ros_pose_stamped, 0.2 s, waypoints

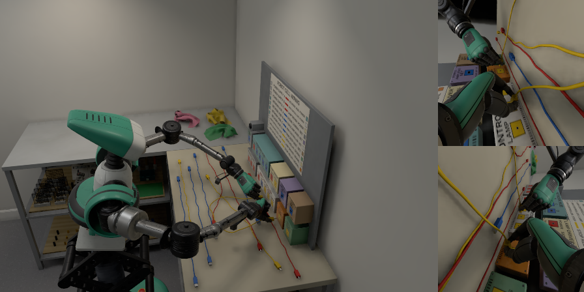R 696 -103 42, 71 0 -70, 0 100 1, 3, tips 15 33 124, 16 59 127, 6 45 64, -10 43 57, -22 42 52. L 696 58 42, 71 0 -70, 0 100 0, 4, tips 15 -33 124, 16 -59 126, 7 -45 63, -10 -43 56, -22 -41 52. Base. Camera 246 -1275 1091, 17 86 -48, 98 -20 -1
right_pose: {position: {x: 0.6960, y: -0.1028, z: 0.0422}, orientation: {x: 0.003, y: 0.923, z: 0.002, w: 0.385}}
right_gripper: {position: 0.0033}
right_thumb: {thumb_x: 0.0154, thumb_y: 0.0335, thumb_z: 0.1239}
right_index: {index_x: 0.0155, index_y: 0.0588, index_z: 0.1267}
right_middle: {middle_x: 0.0065, middle_y: 0.0448, middle_z: 0.0639}
right_ring: {ring_x: -0.0098, ring_y: 0.0430, ring_z: 0.0570}
right_little: {little_x: -0.0219, little_y: 0.0418, little_z: 0.0516}
left_pose: {position: {x: 0.6962, y: 0.0580, z: 0.0415}, orientation: {x: -0.002, y: 0.922, z: 0.000, w: 0.386}}
left_gripper: {position: 0.0038}
left_thumb: {thumb_x: 0.0151, thumb_y: -0.0327, thumb_z: 0.1242}
left_index: {index_x: 0.0158, index_y: -0.0585, index_z: 0.1258}
left_middle: {middle_x: 0.0068, middle_y: -0.0446, middle_z: 0.0635}
left_ring: {ring_x: -0.0099, ring_y: -0.0427, ring_z: 0.0564}
left_little: {little_x: -0.0222, little_y: -0.0414, little_z: 0.0515}
base: {forward: 0.0000, left: 0.0000, turn_left: 0.000}

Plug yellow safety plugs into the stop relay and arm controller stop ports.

right_pose: {position: {x: 0.6982, y: -0.1016, z: 0.0427}, orientation: {x: 0.003, y: 0.923, z: 0.002, w: 0.385}}
right_gripper: {position: 0.0000}
right_thumb: {thumb_x: 0.0163, thumb_y: 0.0423, thumb_z: 0.1213}
right_index: {index_x: 0.0169, index_y: 0.0497, index_z: 0.1242}
right_middle: {middle_x: 0.0064, middle_y: 0.0448, middle_z: 0.0641}
right_ring: {ring_x: -0.0099, ring_y: 0.0431, ring_z: 0.0572}
right_little: {little_x: -0.0216, little_y: 0.0418, little_z: 0.0518}
left_pose: {position: {x: 0.6995, y: 0.0573, z: 0.0420}, orientation: {x: -0.002, y: 0.922, z: 0.000, w: 0.386}}
left_gripper: {position: 0.0000}
left_thumb: {thumb_x: 0.0160, thumb_y: -0.0400, thumb_z: 0.1222}
left_index: {index_x: 0.0172, index_y: -0.0505, index_z: 0.1228}
left_middle: {middle_x: 0.0066, middle_y: -0.0447, middle_z: 0.0633}
left_ring: {ring_x: -0.0099, ring_y: -0.0426, ring_z: 0.0572}
left_little: {little_x: -0.0210, little_y: -0.0415, little_z: 0.0512}
